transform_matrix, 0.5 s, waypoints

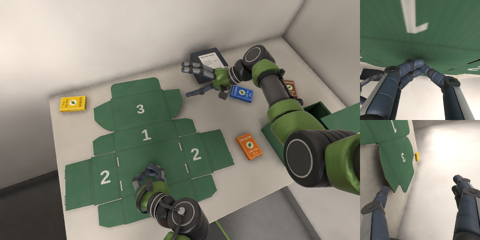R 584 -303 107, 56 80 -19, 11 15 98, 126, tips 0 -75 145, 12 74 146, -12 74 146. L 415 -39 23, 68 -28 -68, 35 94 -4, 0, tips 0 7 143, 12 0 143, -12 -2 145. Base. Camera 265 -3 636, 35 -32 -88, -57 -82 6
right matrix: -0.818 0.109 0.564 0.584 0.575 0.152 0.804 -0.303 0.002 0.982 -0.187 0.107; gripper: 0.126; thumb: 0.000 -0.075 0.145; index: 0.012 0.074 0.146; middle: -0.012 0.074 0.146
left matrix: -0.648 0.345 0.679 0.415 0.211 0.938 -0.275 -0.039 -0.732 -0.035 -0.681 0.023; gripper: 0.000; thumb: 0.000 0.007 0.143; index: 0.012 0.000 0.143; middle: -0.012 -0.002 0.145
base: 0.000 0.000 0.000

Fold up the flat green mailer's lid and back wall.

right matrix: -0.818 0.102 0.566 0.599 0.575 0.143 0.806 -0.260 0.001 0.985 -0.175 0.087; thumb: 0.000 -0.075 0.146; index: 0.012 0.074 0.147; middle: -0.012 0.074 0.147
left matrix: -0.660 0.345 0.668 0.413 0.220 0.938 -0.267 -0.035 -0.719 -0.029 -0.695 0.012; thumb: 0.000 0.008 0.144; index: 0.012 -0.004 0.146; middle: -0.012 -0.001 0.145
